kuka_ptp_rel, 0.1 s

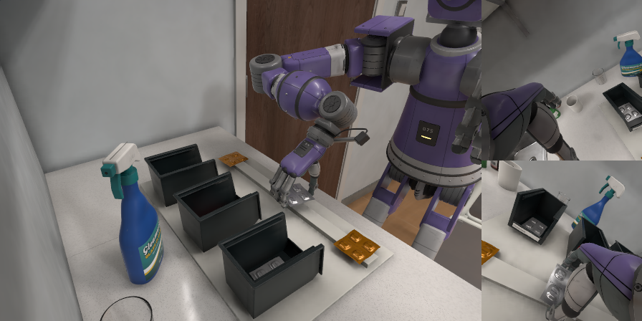R joints 99 45 -92 130 -141 92 -83, 447 -116 54, 0 0 -100, 98 -20 0, 69, tips 15 4 124, 21 90 125, 4 86 125, -12 88 121. L joints 114 37 -46 94 63 -111 42, 543 183 363, 0 0 -100, -100 0 0, 96, tips 15 12 123, 21 -106 124, 4 -106 125, -13 -107 122. Torso joints 465. Base. Camera 926 232 492, -56 -65 -51, -76 65 0

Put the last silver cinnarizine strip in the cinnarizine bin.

R: PTP_REL {A1 1.83, A2 -2.05, A3 1.54, A4 -2.13, A5 2.60, A6 0.70, A7 -1.38}
R: GRIP(66.0)
